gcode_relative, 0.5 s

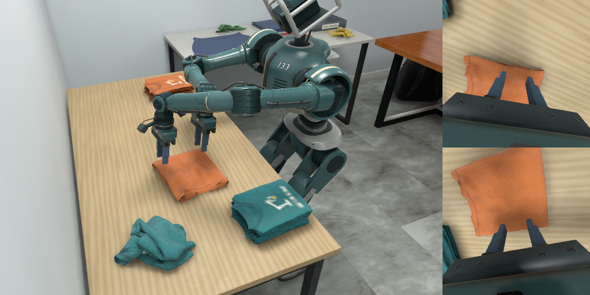R 428 33 877, 17 9 -98, 15 -99 -6, 42. L 579 54 876, 15 9 -98, 15 -99 -6, 42. Base. Camera 740 1067 1619, -29 -77 -57, -93 36 0

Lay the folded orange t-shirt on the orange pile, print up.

T1 G91 G1 X1.3 Y-61.5 Z-23.6 A5.9 B-1.5 C1.1 S42.4
T2 G91 G1 X1.3 Y-61.2 Z-22.5 A6.2 B-1.9 C1.1 S42.0
